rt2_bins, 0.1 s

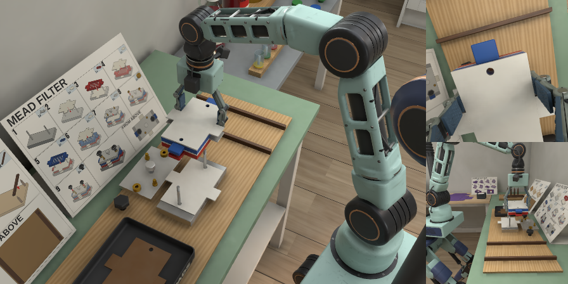R 521 -23 966, 0 -1 -100, -98 -19 0, 99. Base. Camera -52 665 1824, 42 -54 -73, -79 -62 1

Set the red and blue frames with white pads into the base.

0 119 141 128 128 128 128 89 128 128 128
